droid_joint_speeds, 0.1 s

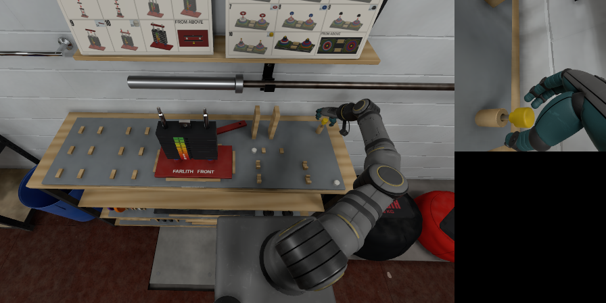R joints 62 96 84 49 -62 49 -77, 619 -272 96, 24 -24 -94, 71 70 0, 46, tips 13 10 105, 18 68 106, 4 69 105. Torso joints 590. Base. Head 0 57. Camera 14 163 787, 54 0 -84, 0 -100 0

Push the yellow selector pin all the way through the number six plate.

[0.00, 0.00, 0.00, 0.00, 0.00, 0.00, 0.00, 0.46, 0.001, 0.032, 0.000, 0.000, -0.032, 0.000, 0.000, -0.021, 0.001, 0.000, 0.000, 0.000, 0.00, 0.00, 0.00]
